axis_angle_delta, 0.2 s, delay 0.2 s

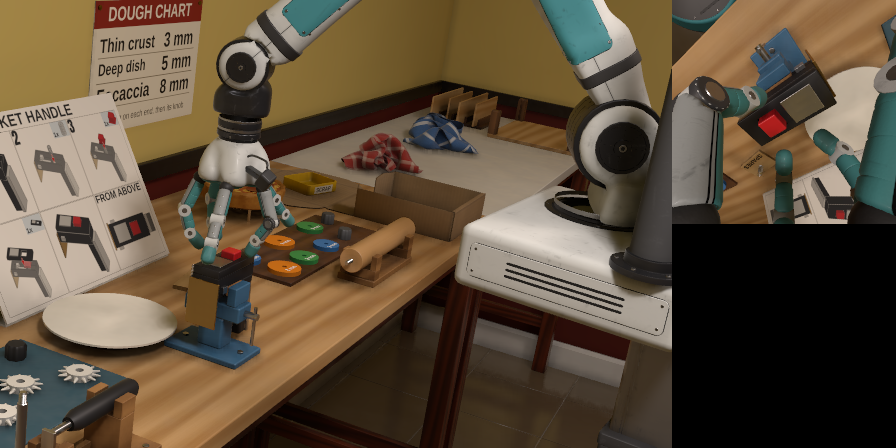R 508 218 165, -1 0 -100, 99 11 -1, 60, tips 0 -38 147, 113 -37 129, 22 31 147, -22 31 147, -113 -37 129. Base. Camera -301 1357 640, 47 -83 -29, -84 -52 14

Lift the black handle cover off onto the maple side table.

position: 0.2 0.1 -2.7; rotation: 0.49 -0.42 0.76 0.7; gripper: 6.0; thumb: 0.0 0.0 -0.1; index: 0.0 0.0 0.0; middle: 0.0 0.0 -0.1; ring: 0.0 0.0 -0.1; little: 0.0 0.0 0.0
